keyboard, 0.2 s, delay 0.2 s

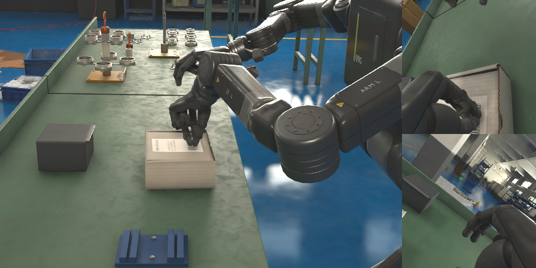R -18 406 1361, -50 86 -5, -86 -50 -9, 45, tips 15 17 124, 24 77 125, 7 77 125, -10 40 66, -21 39 59. L -3 471 1149, -1 100 1, 58 1 -82, 0, tips 15 -43 124, 24 -49 125, 6 -49 125, -10 -43 56, -22 -42 51. Base. Camera 548, 1 37 93, 100 -3 0

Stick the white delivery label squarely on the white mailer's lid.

R> x1 L> d3 r27 s16 z38 thumb 0 18 1 index 0 -14 0 middle 1 -17 0 ring 0 1 2 little 1 2 5
